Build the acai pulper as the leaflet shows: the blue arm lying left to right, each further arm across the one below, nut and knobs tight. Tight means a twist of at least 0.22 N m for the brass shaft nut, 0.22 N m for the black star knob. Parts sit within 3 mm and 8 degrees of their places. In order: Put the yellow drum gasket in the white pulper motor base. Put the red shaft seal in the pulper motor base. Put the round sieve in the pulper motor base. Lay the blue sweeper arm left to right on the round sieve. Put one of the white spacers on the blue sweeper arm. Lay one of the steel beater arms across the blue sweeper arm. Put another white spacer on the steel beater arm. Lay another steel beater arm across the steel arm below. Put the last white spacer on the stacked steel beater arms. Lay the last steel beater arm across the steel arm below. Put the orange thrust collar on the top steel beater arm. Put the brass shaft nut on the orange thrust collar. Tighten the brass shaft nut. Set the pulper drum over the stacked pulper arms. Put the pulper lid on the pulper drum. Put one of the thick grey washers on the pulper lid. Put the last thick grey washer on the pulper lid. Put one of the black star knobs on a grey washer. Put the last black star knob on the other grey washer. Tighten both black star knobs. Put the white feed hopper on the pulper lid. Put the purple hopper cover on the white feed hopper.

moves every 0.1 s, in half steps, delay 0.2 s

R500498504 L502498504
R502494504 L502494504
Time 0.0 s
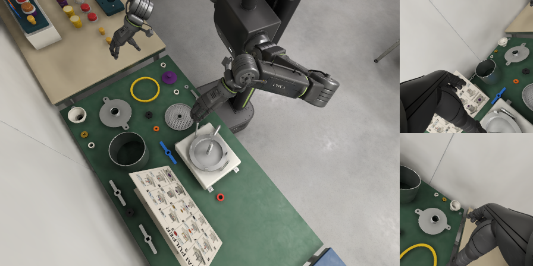C568 R437689412500600500410500456081t513490603i518589604m503589605r489590602l476588586e464657498 L515670342500600500590500544081t513510603i518411604m503410605r489410602l476412586e607652355

R502482502e500484498 L500482504e498482500
R502466502e500466498 L500464502e498464500
R500448502e500452498 L500446502e498448500
R500434504e502444498 L502434504e496440502
R500436504e502446498 L502436504e496440502
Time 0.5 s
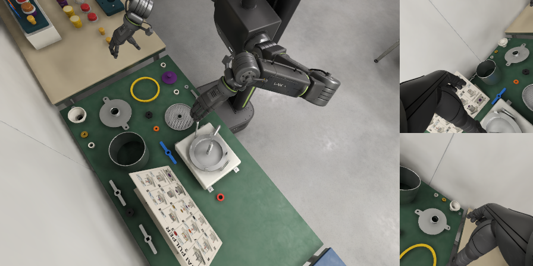C568 R437686412500600500410500455081t513490603i518589604m503589605r489590602l476588586e464654498 L515668342500600500590500544081t513510603i518411604m503410605r489410602l476412586e607649355

R502440504e502448498 L502440504e496442502
R502448504e500452498 L500448504e498448500
R500448502e500452498 L500448502e498448500
R500450502e500450498 L500450504e498448500
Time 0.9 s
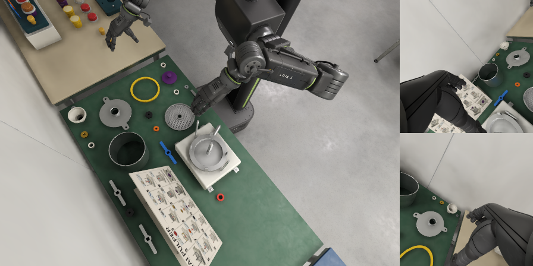C568 R437674412500600500410500455081t513490603i518589604m503589605r489590602l476588586e464643498 L515656342500600500590500544081t513510603i518411604m503410605r489410602l476412586e607637355

R500450502e500450498 L502448504e498448500
R502456504e498454500 L502456504e500452498
R502470504e496464500 L502470504e500464496
hold
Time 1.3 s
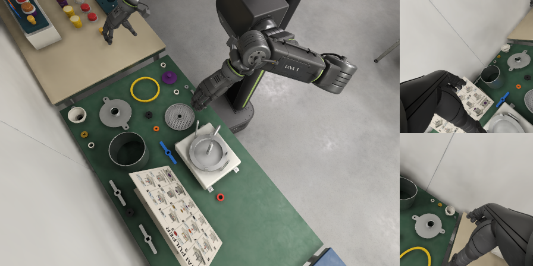C568 R437666412500600500410500455081t513490603i518589604m503589605r489590602l476588586e464634498 L515647342500600500590500544081t513510603i518411604m503410605r489410602l476412586e607629355

hold
hold
hold
hold
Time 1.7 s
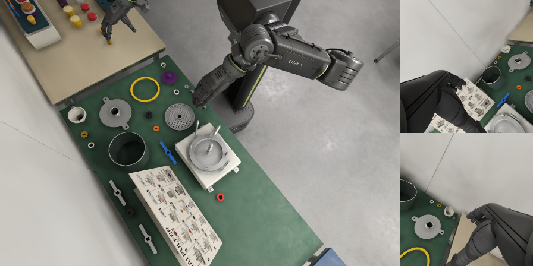C568 R437664412500600500410500456081t513490603i518589604m503589605r489590602l476588586e464631498 L515645342500600500590500544081t513510603i518411604m503410605r489410602l476412586e607626355

hold
L504498502
L508502495500496502500
L515506489502492504500e510510499
L520512482504490504500e518516500
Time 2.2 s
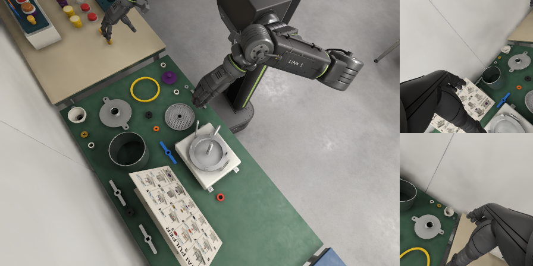C568 R437663412500600500410500455081t513490603i518589604m503589605r489590602l476588586e464631498 L515645342500600500590500545081t513510603i518411604m503410605r489410602l476412586e607626355

L528520477509486505500e524522500
L532530473511484507500e528532497
L532538471513482509500e532542495
L530546471515482509500e530550493
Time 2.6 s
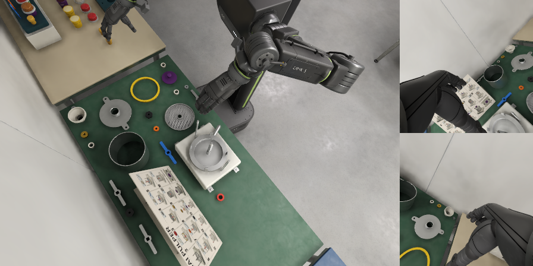C568 R437663412500600500410500455081t513490603i518589604m503589605r489590602l476588586e464631498 L519648338496600505586501551081t513510603i518411604m503410605r489410602l476412586e612631354

L524554478519484508500e525554492
R500498504 L515564487521486508500e519562488
L504570496521488510500e511570485
L487574509521492510500e498574480
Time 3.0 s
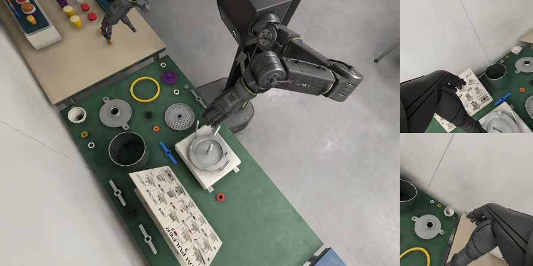C568 R437663412500600500410500455081t513490603i518589604m503589605r489590602l476588586e464631498 L523658333490598515580500560081t513510603i518411604m503410605r489410602l476412586e616641353

L470574525521496508500e484574475
L453572540521502506500e467572469
L439566556518508504500e453564466
L430556571514512503500
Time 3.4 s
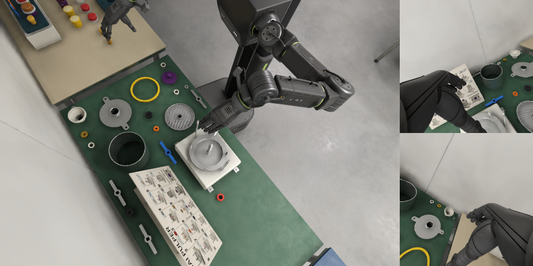C568 R437663412500600500410500455081t513490603i518589604m503589605r489590602l476588586e464631498 L519670336483595527578496562081t513510603i518411604m503410605r489410602l476412586e615653350

L425546581508516501500e431544470
Re502498498 L424536589502518500500e427522472
Re502498496 L428528593498520500500e426502477
Re501500494 L432520594492520497500e424480481
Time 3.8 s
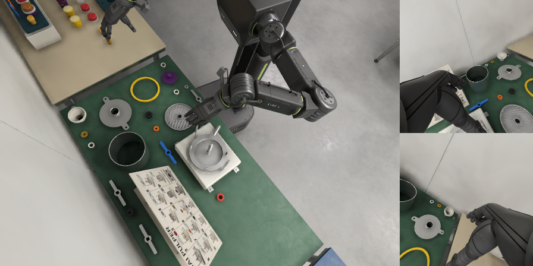C568 R437663412500600500410500456081t513490603i518589604m503589605r489590602l476588586e464631498 L508679347485593534582493556081t513510603i518411604m503410605r489410602l476412586e608660346

L440514592486520495500e424464485
L455512578481516494500e435456490
L468510563479512494500e444446497
L480508550477510492500e454438502
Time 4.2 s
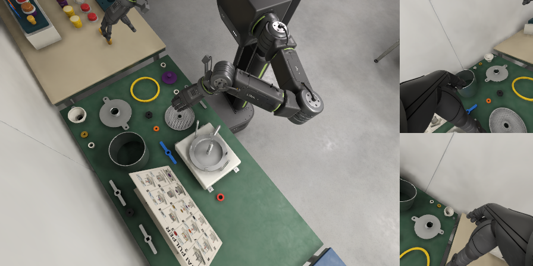C568 R437663412500600500410500456081t513490603i518589604m503589605r489590602l476588586e464631498 L497683361490595531588494547081t513510603i518411604m503410605r489410602l476412586e595658342

L489504535475506492500e461434508
L496502522475504492500e471436511
L499502512475500494500e479440512
L504500504478500496500e485444515
